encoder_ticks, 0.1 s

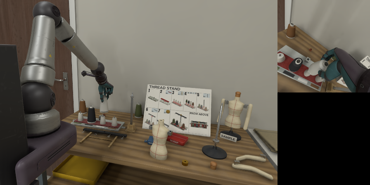R joints -24 34 -33 104 67 18 -58, 603 6 181, 1 0 -100, 100 0 1, 32, tips 15 22 124, 24 70 125, 6 69 125, -10 42 56, -22 42 51. Torso joints 711. Base. Camera -409 -461 507, 94 23 -24, 24 -97 5
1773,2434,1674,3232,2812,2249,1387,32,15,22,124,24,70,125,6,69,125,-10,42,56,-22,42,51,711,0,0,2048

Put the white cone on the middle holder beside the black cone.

1781,2423,1697,3258,2831,2228,1360,17,18,49,116,22,55,121,6,57,120,-11,42,56,-21,41,51,711,0,0,2048
